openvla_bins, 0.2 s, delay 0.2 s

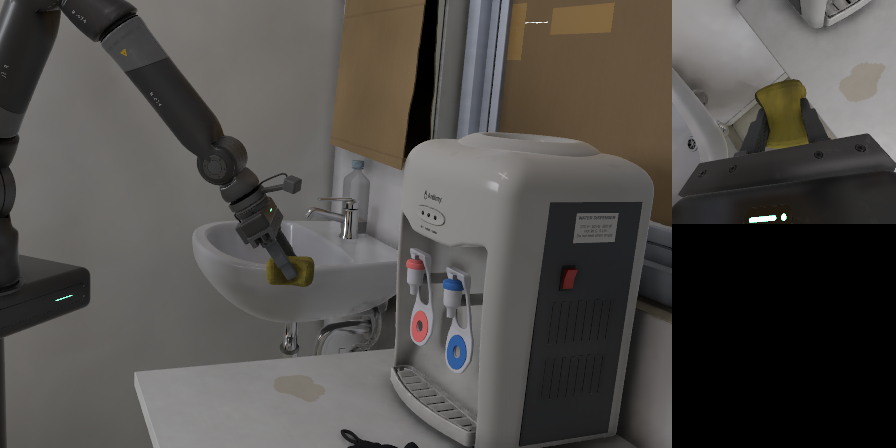R -80 75 1302, 51 82 24, -4 31 -95, 44. Camera 1245, 7 -98 -20

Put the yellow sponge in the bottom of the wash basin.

121 120 157 130 99 125 97
